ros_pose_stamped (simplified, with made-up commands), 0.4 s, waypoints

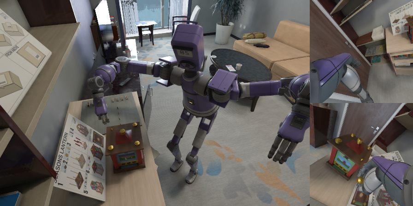R 538 -279 202, -3 -3 -100, 57 82 -4, 18, tips 15 31 124, 24 63 125, 6 66 125, -10 43 56. L 300 500 367, 0 0 -100, -100 0 0, 96, tips 15 12 123, 21 -106 124, 4 -106 125, -13 -107 122. Base. Camera 860 422 893, -57 -53 -63, -66 75 -4
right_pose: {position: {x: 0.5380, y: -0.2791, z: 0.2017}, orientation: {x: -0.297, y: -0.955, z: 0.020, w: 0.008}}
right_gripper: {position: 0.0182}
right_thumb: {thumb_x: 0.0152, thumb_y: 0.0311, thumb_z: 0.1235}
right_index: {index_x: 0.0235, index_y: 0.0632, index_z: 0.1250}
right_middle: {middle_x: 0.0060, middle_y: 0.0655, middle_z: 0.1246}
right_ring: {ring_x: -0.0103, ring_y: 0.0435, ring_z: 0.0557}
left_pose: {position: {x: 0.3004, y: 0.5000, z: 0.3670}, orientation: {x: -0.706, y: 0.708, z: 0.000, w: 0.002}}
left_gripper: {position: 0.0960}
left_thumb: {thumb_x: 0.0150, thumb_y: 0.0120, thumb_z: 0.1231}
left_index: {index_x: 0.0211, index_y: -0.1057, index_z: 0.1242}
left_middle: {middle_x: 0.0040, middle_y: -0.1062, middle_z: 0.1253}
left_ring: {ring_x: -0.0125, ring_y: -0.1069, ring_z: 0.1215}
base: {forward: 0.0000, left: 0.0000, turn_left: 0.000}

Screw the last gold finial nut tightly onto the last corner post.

right_pose: {position: {x: 0.5566, y: -0.2203, z: 0.2715}, orientation: {x: -0.238, y: -0.971, z: 0.016, w: 0.005}}
right_gripper: {position: 0.0031}
right_thumb: {thumb_x: 0.0156, thumb_y: 0.0438, thumb_z: 0.1195}
right_index: {index_x: 0.0225, index_y: 0.0574, index_z: 0.1232}
right_middle: {middle_x: 0.0060, middle_y: 0.0586, middle_z: 0.1218}
right_ring: {ring_x: -0.0102, ring_y: 0.0423, ring_z: 0.0559}
left_pose: {position: {x: 0.3008, y: 0.5002, z: 0.3675}, orientation: {x: -0.707, y: 0.707, z: 0.000, w: 0.000}}
base: {forward: 0.0001, left: 0.0002, turn_left: 0.001}
